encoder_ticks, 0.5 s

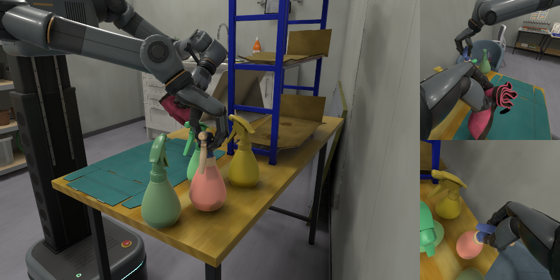R joints 72 25 -79 55 69 -40 23, 752 -27 179, -1 0 -100, 88 47 -1, 11, tips 16 30 124, 24 58 125, 6 57 124, -13 56 121. L joints 19 50 -22 105 97 -68 -4, 502 141 214, -43 -47 -78, -72 69 -2, 6, tips 11 -27 123, 24 -47 124, 6 -51 126, -12 -45 119. Torso joints 728. Base. Camera 1148 -534 413, -58 75 -34, 79 61 -1
2864,2332,1154,2668,2830,1594,2313,11,16,30,124,24,58,125,6,57,124,-13,56,121,2268,2622,1803,3241,3154,1277,2002,6,11,-27,123,24,-47,124,6,-51,126,-12,-45,119,728,0,0,2048

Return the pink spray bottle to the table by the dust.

2851,2307,1153,2628,2833,1615,2292,0,22,68,107,22,35,114,6,46,120,-12,50,119,2280,2622,1802,3230,3152,1275,2025,0,21,-63,108,22,-27,113,6,-37,118,-12,-44,119,728,0,0,2048
